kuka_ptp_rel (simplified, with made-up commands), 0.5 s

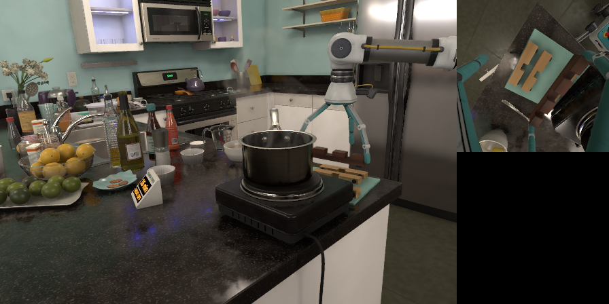R joints 79 55 -74 86 82 -95 -71, 636 -411 86, 2 0 -100, -19 98 0, 175, tips 0 -108 190, 101 53 186, -100 53 187. Torso joints 407. Base. Camera 100 392 371, 76 -58 -28, -62 -79 -5

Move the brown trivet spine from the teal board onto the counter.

PTP_REL {A1 2.08, A2 11.02, A3 7.58, A4 17.09, A5 0.06, A6 10.16, A7 1.70}
